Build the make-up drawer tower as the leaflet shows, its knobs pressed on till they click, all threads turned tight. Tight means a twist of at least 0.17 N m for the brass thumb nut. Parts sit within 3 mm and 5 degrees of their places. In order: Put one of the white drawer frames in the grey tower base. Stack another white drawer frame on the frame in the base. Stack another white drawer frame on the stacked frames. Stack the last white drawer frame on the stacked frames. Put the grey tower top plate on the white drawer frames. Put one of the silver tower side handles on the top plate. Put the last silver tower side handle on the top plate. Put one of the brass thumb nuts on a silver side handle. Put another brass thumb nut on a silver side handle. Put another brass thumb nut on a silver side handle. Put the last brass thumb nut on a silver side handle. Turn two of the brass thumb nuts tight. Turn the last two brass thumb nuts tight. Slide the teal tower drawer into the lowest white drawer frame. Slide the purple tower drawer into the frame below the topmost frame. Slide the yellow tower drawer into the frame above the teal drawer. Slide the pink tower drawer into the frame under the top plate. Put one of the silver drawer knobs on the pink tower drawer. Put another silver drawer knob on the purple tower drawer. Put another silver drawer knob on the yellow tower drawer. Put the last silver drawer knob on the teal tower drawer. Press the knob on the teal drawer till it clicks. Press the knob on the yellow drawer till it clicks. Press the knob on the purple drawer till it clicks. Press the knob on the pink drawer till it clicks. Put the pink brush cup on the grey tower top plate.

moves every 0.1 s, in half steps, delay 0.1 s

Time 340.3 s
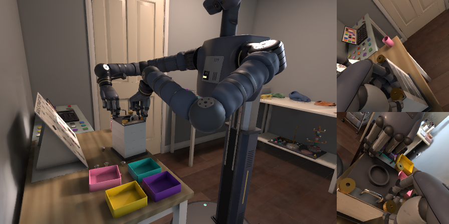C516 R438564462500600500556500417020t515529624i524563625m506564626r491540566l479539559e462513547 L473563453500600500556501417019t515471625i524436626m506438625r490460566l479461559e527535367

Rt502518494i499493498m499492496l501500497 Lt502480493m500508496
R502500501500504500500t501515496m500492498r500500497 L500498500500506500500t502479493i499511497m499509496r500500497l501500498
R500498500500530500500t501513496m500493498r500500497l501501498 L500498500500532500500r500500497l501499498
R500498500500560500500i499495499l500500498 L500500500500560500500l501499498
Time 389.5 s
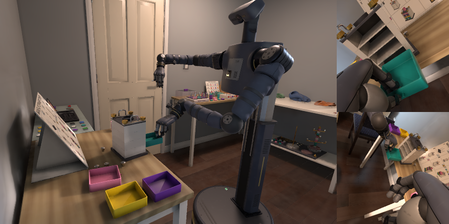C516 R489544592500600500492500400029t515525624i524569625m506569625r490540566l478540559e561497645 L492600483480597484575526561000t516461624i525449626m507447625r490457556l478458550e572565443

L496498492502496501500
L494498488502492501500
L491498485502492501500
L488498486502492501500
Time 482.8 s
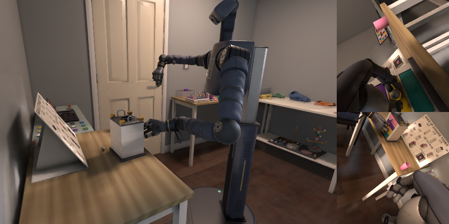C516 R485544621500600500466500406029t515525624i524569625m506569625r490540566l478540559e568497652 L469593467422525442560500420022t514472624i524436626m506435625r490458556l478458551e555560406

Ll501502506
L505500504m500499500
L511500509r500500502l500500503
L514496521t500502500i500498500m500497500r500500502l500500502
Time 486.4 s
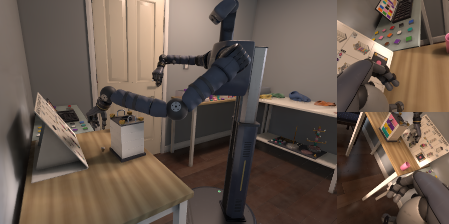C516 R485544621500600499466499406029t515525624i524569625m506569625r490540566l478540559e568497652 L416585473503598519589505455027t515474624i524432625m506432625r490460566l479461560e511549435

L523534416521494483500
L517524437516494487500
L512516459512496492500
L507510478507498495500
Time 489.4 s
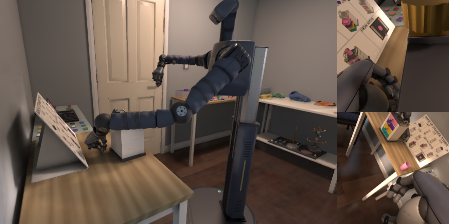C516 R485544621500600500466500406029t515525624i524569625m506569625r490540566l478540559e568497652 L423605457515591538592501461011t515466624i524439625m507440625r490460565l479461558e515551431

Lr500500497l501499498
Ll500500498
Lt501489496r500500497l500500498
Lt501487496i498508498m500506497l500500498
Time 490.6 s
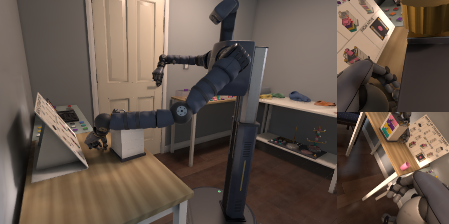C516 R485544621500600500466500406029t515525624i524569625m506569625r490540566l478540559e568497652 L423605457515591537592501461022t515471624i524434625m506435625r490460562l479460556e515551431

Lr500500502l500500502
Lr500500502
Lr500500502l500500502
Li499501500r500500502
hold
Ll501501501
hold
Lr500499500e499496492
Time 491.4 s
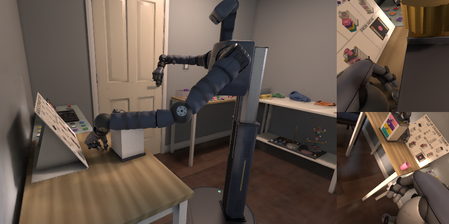C516 R485544621500600500466500406029t515525624i524569625m506569625r490540566l478540559e568497652 L423605457515591537592501461026t515473624i523433625m506433625r490460566l478461559e515551431

Le497490478
L503506500e498484470
Le494478469
Le495476471
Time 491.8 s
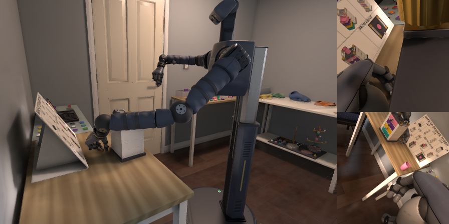C516 R485544621500600500466500406029t515525624i524569625m506569625r490540566l478540559e568497652 L423606457516591537592500461025t515473624i523433625m506433625r490460566l479461560e515549428

Le494476472
Le491474473
Le490474477
Le492476481
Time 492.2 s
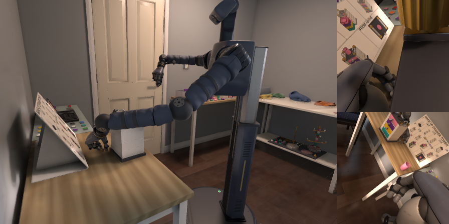C516 R485544621500600500466500406029t515525624i524569625m506569625r490540566l478540559e568497652 L423606458516591537592500461025t515473624i523433625m506433625r490460566l479461560e513544422

Le488472483
L500500500e488470486
Le489472488
Le488474490
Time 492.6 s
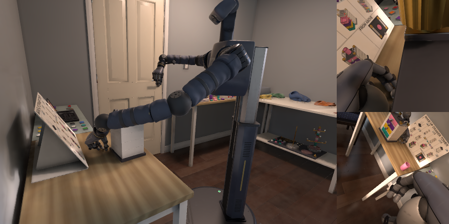C516 R485544621500600500466500406029t515525624i524569625m506569625r490540566l478540559e568497652 L423606457516591537592500461025t515473624i523433625m506433625r490460566l479461560e511538418

Le488472490
Le487472494
Le487472497
Le487474497
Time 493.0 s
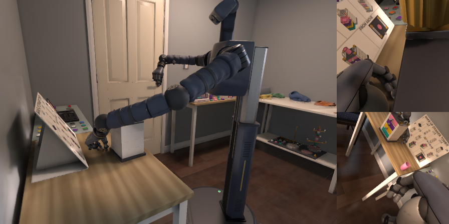C516 R485544621500600500466500406029t515525624i524569625m506569625r490540566l478540559e568497652 L423606457516591537592500461025t515473624i523433625m506433625r490460566l479461560e509532416

Le486476499
hold
hold
hold
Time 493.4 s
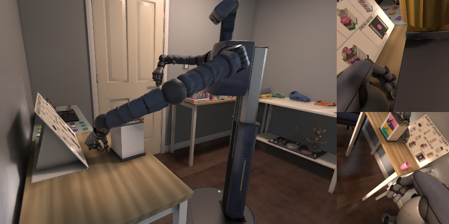C516 R485544621500600500466500406029t515525624i524569625m506569625r490540566l478540559e568497652 L423606457516591537592500461025t515473624i523433625m506433625r490460566l479461560e507528416

hold
L499500502t500497500i500504500m501504500
Lt500496500i500505500m501505500
Lt500496500i500505500m500505500
Lt500496500i500505500m500505500
Lt500496500i500505500m500505500
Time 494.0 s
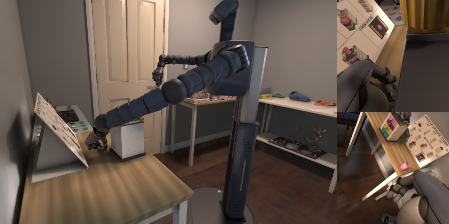C516 R485544621500600500466500406029t515525624i524569625m506569625r490540566l478540559e568497652 L423606457516591537592500461018t515470624i523438625m507437625r490460566l479461560e506528416

Lt500501500i500501500m500505500
Lt500497499i500502499m500501499
L500502500t501489497i499505498m499503498r500500498l500499498
Lt501486496i499506498m499504497r500500497l501500497
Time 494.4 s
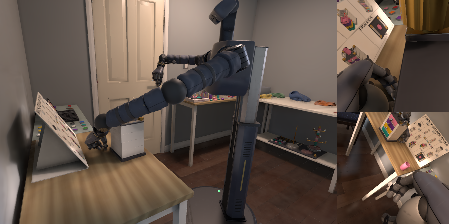C516 R485544621500600500466500406029t515525624i524569625m506569625r490540566l478540559e568497652 L423606458516591537592500461016t515471625i524440626m507441626r490460566l479461560e506528416

Ll501500497
Li499507498m500505498r500500497l501500497
Lr500500497
Lt501488497l500500498
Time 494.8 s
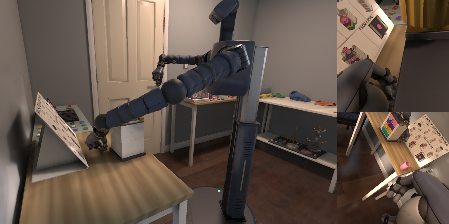C516 R485544621500600500466500406029t515525624i524569625m506569625r490540566l478540559e568497652 L423606458516591537592500461013t515468624i524440625m506441625r490460563l479461557e506528416

Lr500500497l500500498
Lt502487496l500500498
L500498500i499508498r500499497l500499498
L500488497t502486496i499508497m500506498l500499498
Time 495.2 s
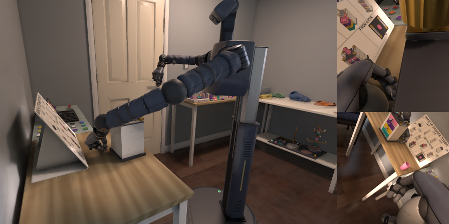C516 R485544621500600500466500406029t515525624i524569625m506569625r490540566l478540559e568497652 L423606458516591537592500461013t515468624i524440626m506441625r490460559l479461554e506528416

L497474495
L493456497r499499499l500499499
L489442507t502486495i498508497l500499499e494458485
L484442536e480458502
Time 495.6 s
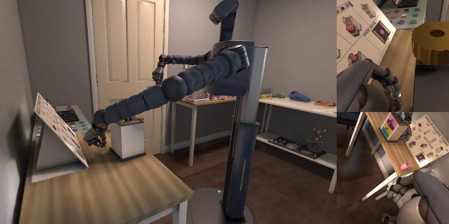C516 R485544621500600500466500406029t515525624i524569625m506569625r490540566l478540559e568497652 L422599457516591537592500461012t515468624i524440625m506441625r490459557l479459552e507525414

L476450565t502485495r500499499l500499499
L473458588i498509497m499507497
L472462596t502484495r500499499
L476464594499502502500
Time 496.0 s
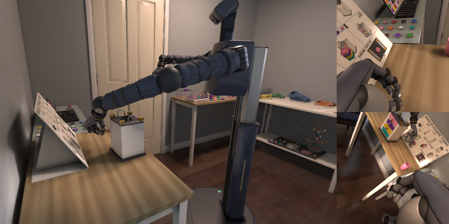C516 R485544621500600500466500406029t515525624i524569625m506569625r490540566l478540559e568497652 L417589472516591537592500461012t515468624i524440625m506441625r490458556l478458551e502517418

L487468584493502505500e471464543
L504474572488502508500e480448525
L518478563486504512500e486438514
L536486552482506516500
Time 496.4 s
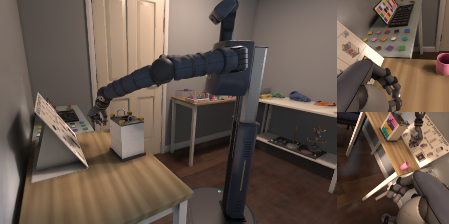C516 R485544621500600500466500406029t515525624i524569625m506569625r490540566l478540559e568497652 L415583489513594532591501459012t515467624i524440625m506441625r490457556l478458551e496510426

L546492539479508517500
L542496524482506513500e489416530
L531498512487504510500e493434531
L523500506489502507500e495444535
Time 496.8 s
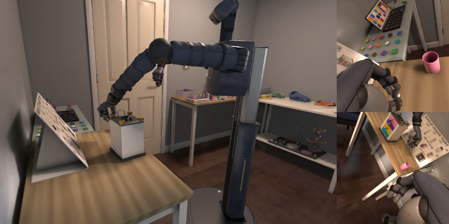C516 R485544621500600500466500406029t515525624i524569625m506569625r490540566l478540559e568497652 L423582495503598518589506454012t515467624i524440625m506441625r490457556l478458551e493493431

L522500505491502505500e496452537
L527504508492504504500e501480508
L528502510492504504500
L537500512486504512500
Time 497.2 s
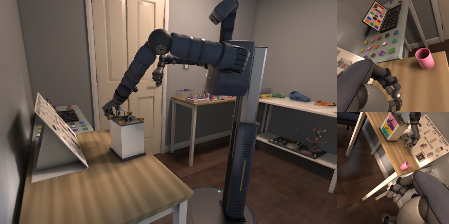C516 R485544621500600499466499406029t515525624i524569625m506569625r490540566l478540559e568497652 L428582497499599512587506452012t515467624i524440625m506441625r490457556l478458551e493484436

L553500517478506518500
L563498520471508523500
L565498521470510525500
L563504514471510523500
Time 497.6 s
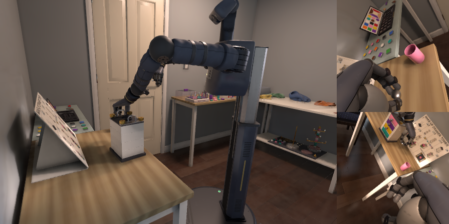C516 R485544620500600500466500406029t515525624i524569625m506569625r490540566l478540559e568497652 L439582499486599495584509446012t515467624i524440625m506441625r490457556l478458551e494491428

L560510502471510523500
L556516488470510522500e499528502
Re500506500 L552520477470510522500e503542490
L548522469471510520500e509556479
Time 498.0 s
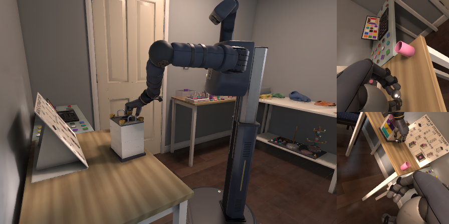C516 R485545621500600499466499406029t515525624i524569625m506569625r490540566l478540559e568497652 L451584498468592477578511438012t515467624i524440625m506441625r490457556l478458551e494495428

L546524462471510523500e511552480
L544528458471510523500t503485495i498510496r500499500e513554480
L544528458470510522500e517560478
L542528457470510522500e524570476
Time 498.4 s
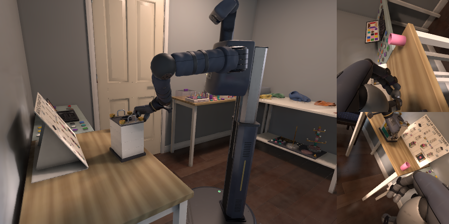C516 R485544621500600500466500406029t515525624i524569625m506569625r490540566l478540559e568497652 L460588490452579462571510430012t515468624i524440625m506441625r490457556l478458551e496506424

L542528457471510523500e530570473
L543528455471508523500e533568475
L543528455470508522500e537566476
L542528457470510522500e542564473
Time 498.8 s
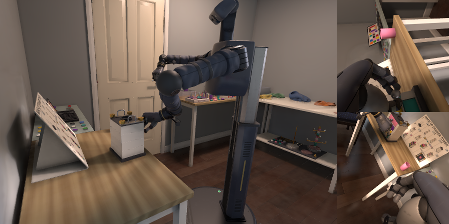C516 R485544621500600500466500406029t515525624i524569625m506569625r490540566l478540559e568497652 L468593480437560450565505424012t515468624i524440625m506441625r490457556l478458551e502520418

L539528457473510522500e548560472
L520524462479506517500e544546471
L498518470490502510500e534526473
L488510483e521512481
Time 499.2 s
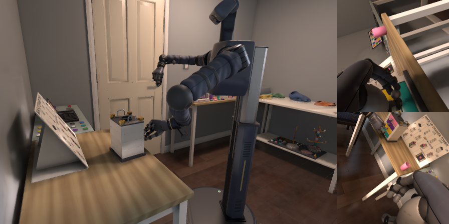C516 R485544621500600500466500406029t515525624i524569625m506569625r490540566l478540559e568497652 L474598472427542445560500420012t515468624i524440625m506441625r490457556l478458551e511532412

L492502494
hold
hold
L500502500
L498504499
